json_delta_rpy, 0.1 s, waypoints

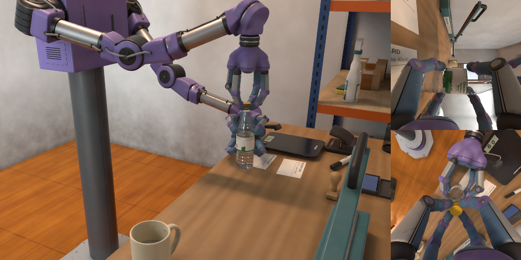R 759 -95 215, 0 0 -100, 98 -20 0, 25, tips 0 -22 177, 24 -1 178, 0 23 177, -22 0 177. L 764 -93 90, 30 -95 -1, 67 20 71, 77, tips 0 48 177, 48 2 177, -1 -48 177, -50 -1 177. Camera 1124 -1132 530, -44 83 -35, 88 47 0

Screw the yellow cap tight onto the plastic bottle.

{"right": {"position": {"x": 0.7, "y": 0.4, "z": 0.0}, "rotation": {"roll": 0.0, "pitch": 0.0, "yaw": -10.9}, "grip": 0.05, "thumb": {"thumb_x": 0.0, "thumb_y": 10.7, "thumb_z": -6.2}, "index": {"index_x": -18.6, "index_y": 0.5, "index_z": -9.9}, "middle": {"middle_x": 0.0, "middle_y": -18.3, "middle_z": -10.1}, "ring": {"ring_x": 16.3, "ring_y": 0.1, "ring_z": -8.7}}, "left": {"position": {"x": 0.1, "y": 0.3, "z": -0.1}, "rotation": {"roll": -0.1, "pitch": 0.2, "yaw": 0.0}, "grip": 0.31, "thumb": {"thumb_x": -1.0, "thumb_y": -7.6, "thumb_z": -2.1}, "index": {"index_x": -15.0, "index_y": -13.9, "index_z": -5.4}, "middle": {"middle_x": 11.9, "middle_y": 14.9, "middle_z": -5.8}, "ring": {"ring_x": 17.0, "ring_y": 12.6, "ring_z": -5.7}}}
